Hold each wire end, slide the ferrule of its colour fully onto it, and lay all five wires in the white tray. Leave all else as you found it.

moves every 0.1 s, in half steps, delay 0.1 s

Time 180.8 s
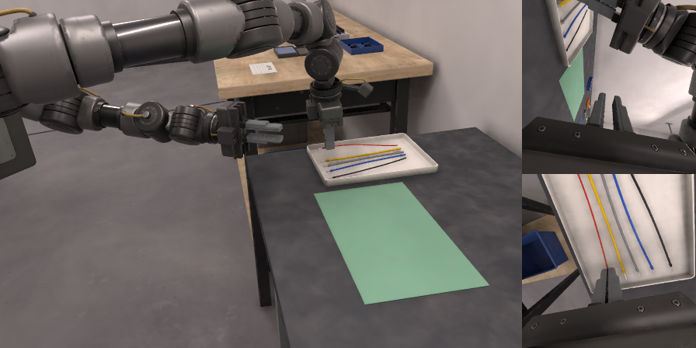C527 R532616502506599514506513401002e492532445 L504592471592500461500400500014e378584513

hold
R500510500
R500520500
R500524500
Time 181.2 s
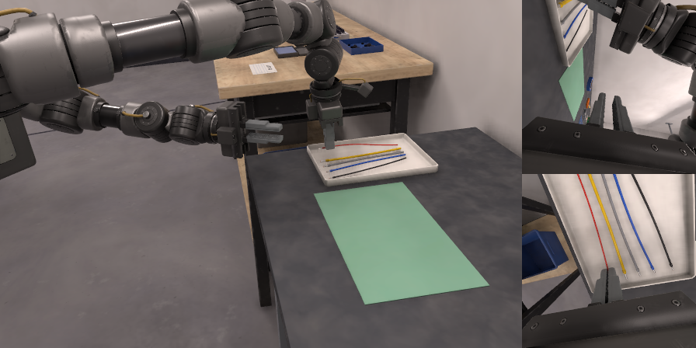C527 R532616502506599514506513401002e492532445 L504592471592500461500400500014e378584513

R500520500
R500514500
R500506500500500500510
R500502500500500500507
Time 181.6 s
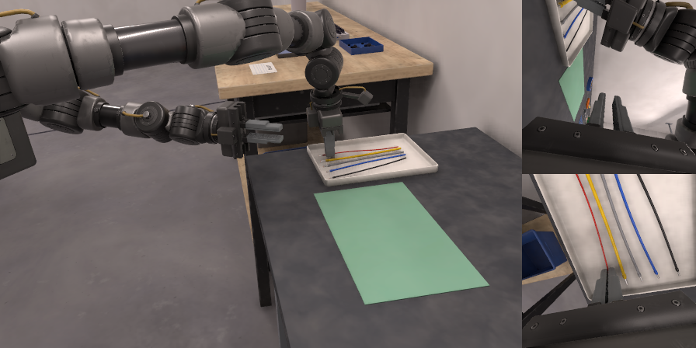C527 R532621502506599514506513401002e492535446 L504592471592500461500400500014e378584513

hold
hold
hold
hold
R498492500 L487494506500500500540
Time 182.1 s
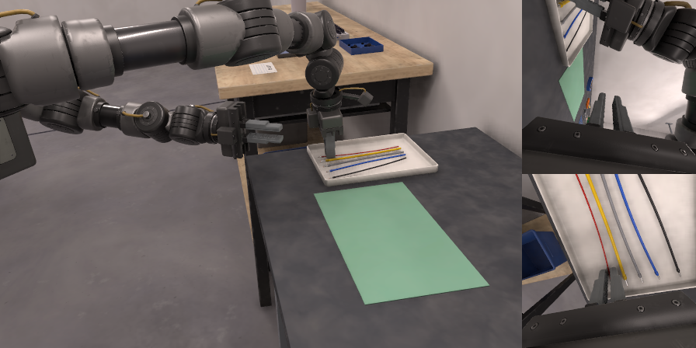C527 R532621502506599514506513401007e492535446 L504592471592500461500400500014e378584513

R498480500 L469488512500500500540
R500460498 L450482522500500500540
R499444494500500500540 L439478526500500500538
R500430486500500500540 L433476529
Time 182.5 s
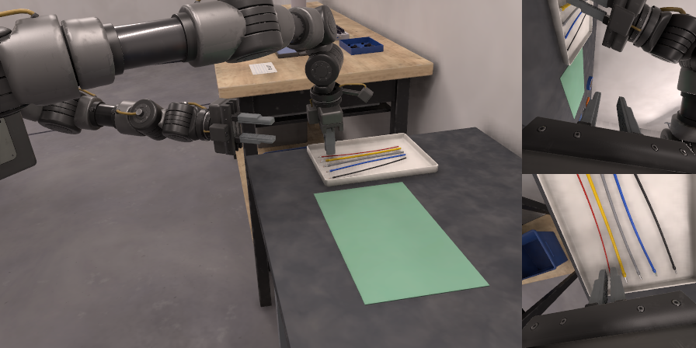C527 R532617502506599514506513401007e492533445 L498590474592500462500400500037e374587519

R501422478500500500540 L435476526
R504422471498500500540 L446480521
R504432471498500500528 L462484515
R501452478 L479492509
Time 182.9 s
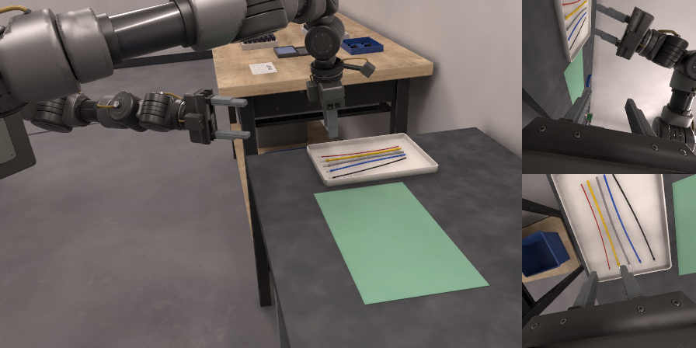C527 R533602498506599514506513401047e495524439 L485586479592500462500400500061e363589531

R502470484
R501486492
hold
R500498500
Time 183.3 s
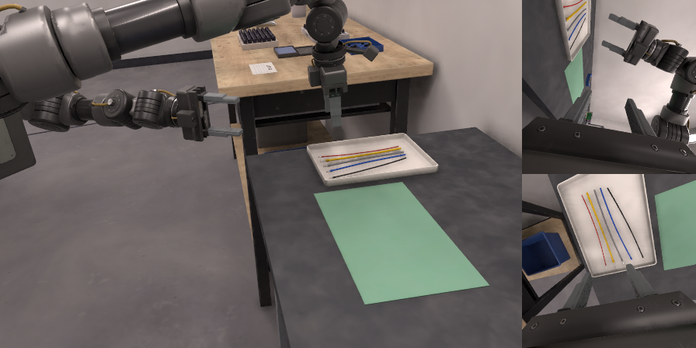C527 R533595495506599513506513401061e495520435 L483585480592500462500400500061e361590533

hold
hold
hold
hold
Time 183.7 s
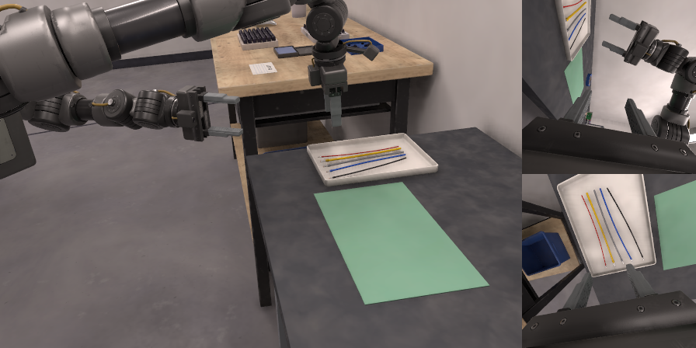C527 R533595495506599513506513401061e495519436 L483585480592500462500400500061e361590533

hold
hold
hold
hold
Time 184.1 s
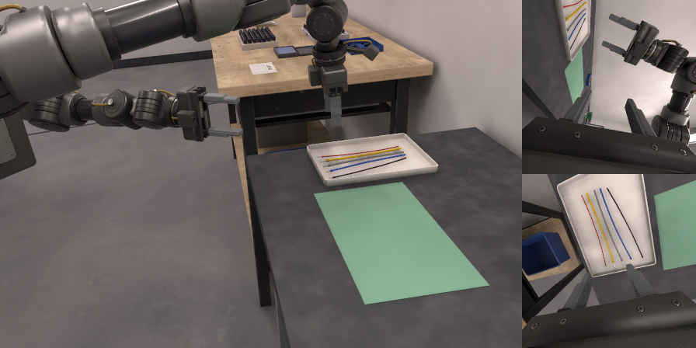C527 R533595495506599513506513401061e495519436 L483585480592500462500400500061e361590533

hold
hold
hold
hold
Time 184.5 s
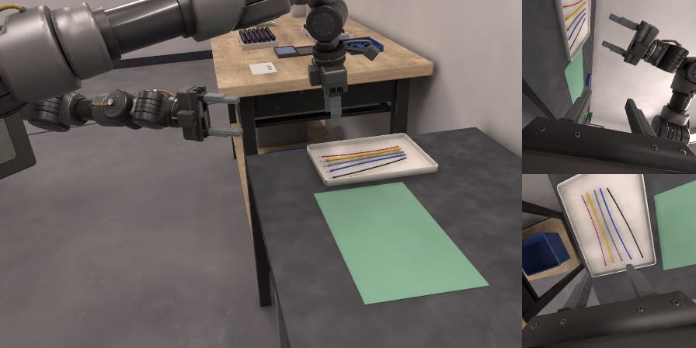C527 R533595495506599513506513401061e495519436 L483585480592500462500400500061e361590533

done
